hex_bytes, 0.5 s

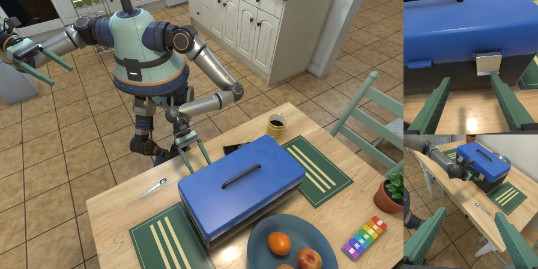R -493 408 615, 77 59 -25, -25 -9 -96, 80. L -44 728 437, 43 55 -72, -86 2 -51, 64. Camera 841, -4 77 64, 100 6 0

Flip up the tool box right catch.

80080080080080080000083B9519247F48E97FD336
